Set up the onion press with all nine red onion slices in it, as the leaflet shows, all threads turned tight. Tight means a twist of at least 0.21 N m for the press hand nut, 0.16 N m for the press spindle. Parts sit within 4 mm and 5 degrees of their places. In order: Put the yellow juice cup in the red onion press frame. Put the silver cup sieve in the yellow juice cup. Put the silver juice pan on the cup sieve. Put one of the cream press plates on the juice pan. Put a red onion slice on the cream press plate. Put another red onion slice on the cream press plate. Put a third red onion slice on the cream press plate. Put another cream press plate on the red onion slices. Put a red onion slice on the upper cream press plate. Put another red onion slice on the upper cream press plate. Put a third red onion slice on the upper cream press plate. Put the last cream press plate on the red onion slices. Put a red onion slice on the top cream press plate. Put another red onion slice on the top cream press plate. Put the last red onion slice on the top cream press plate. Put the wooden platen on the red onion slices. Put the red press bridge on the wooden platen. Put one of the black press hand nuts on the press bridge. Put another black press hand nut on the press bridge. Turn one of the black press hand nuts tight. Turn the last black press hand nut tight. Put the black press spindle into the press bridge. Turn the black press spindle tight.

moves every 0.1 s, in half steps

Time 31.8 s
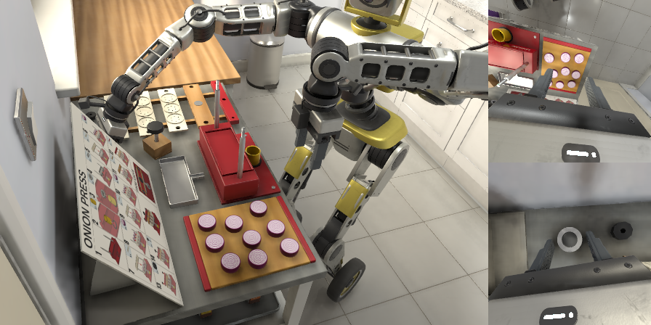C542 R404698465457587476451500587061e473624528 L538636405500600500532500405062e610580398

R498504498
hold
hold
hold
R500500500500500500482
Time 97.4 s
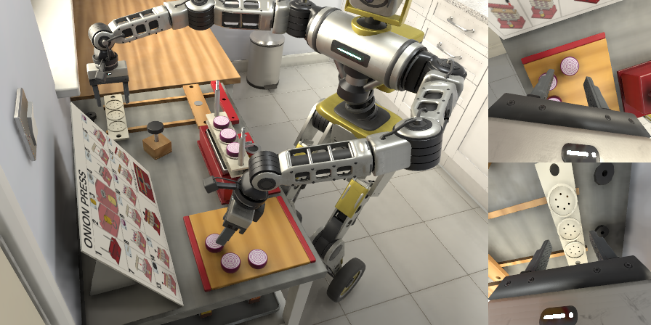C542 R407685513500600500405500470072e472620542 L497684392466594507519500598058e585617395

R501574496 L478550504500500500500
R502558498 L480546504
R500532500 L486542503
L488534502
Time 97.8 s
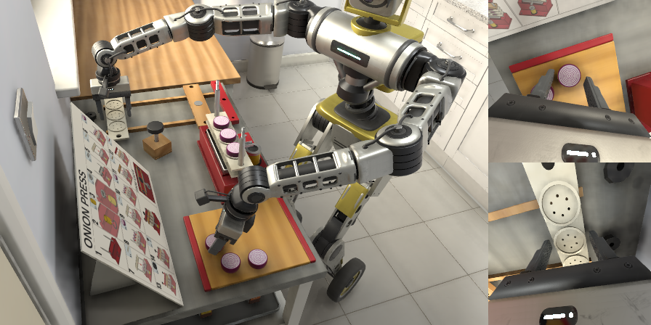C542 R407698513500600500405500470072e472627538 L493694392467594507519500598058e580623398

L492518502
hold
L500500500
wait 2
R500500500500500500480 L500500500500500500484
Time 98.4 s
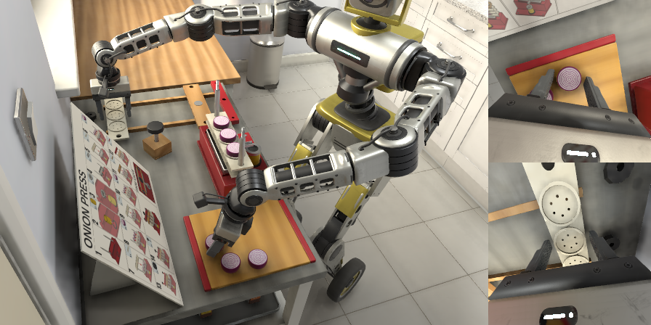C542 R407698512500600500405500470072e472627538 L491697393466594507519500598058e579625399

hold
hold
hold
hold
hold
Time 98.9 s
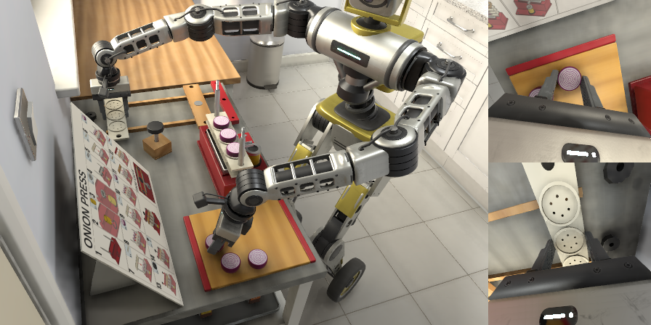C542 R407698512500600500405500470057e472627538 L491697393466594507519500598043e579625399

R500468500 L500468500
R504436499 L500440500
R522420490 L500434500
R542420477 L500448500
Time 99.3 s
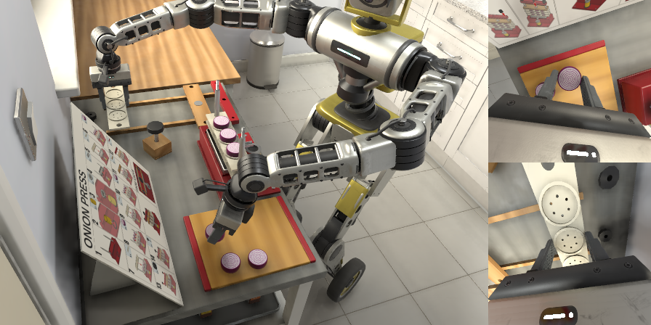C542 R410684511500600500405500470057e472620544 L491685393466594507519500598043e580620398

R563426465 L500466500
R581434456e509456547
R590442450e511460537
R594446447500498498500
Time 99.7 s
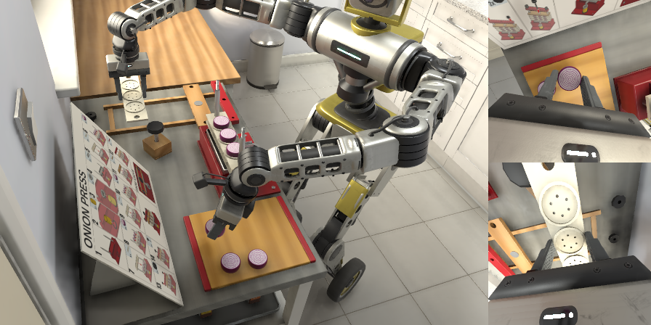C542 R425672502499600500405499470057e474610555 L491682393466594507519500598043e581618398

R596448447
R595448445 L500498500
R595448445
R595448445
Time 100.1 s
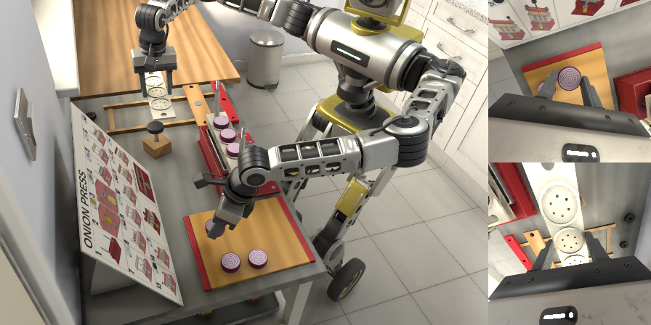C542 R449659489499600500405499469057e475605557 L491682393466594507519500598043e581618398

R596448447500498500500e502470477
R596448447e504462469
R594448447
R594448447
